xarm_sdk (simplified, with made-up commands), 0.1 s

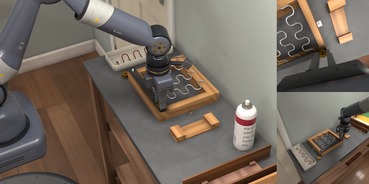R 521 -156 68, 1 0 -100, -13 -99 0, 25. Camera 44 -1121 985, 30 72 -63, 90 -44 -7
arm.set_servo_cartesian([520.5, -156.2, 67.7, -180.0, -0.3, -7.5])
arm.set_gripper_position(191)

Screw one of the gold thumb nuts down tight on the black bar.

arm.set_servo_cartesian([520.5, -155.7, 68.1, -180.0, -0.3, -7.5])
arm.set_gripper_position(307)
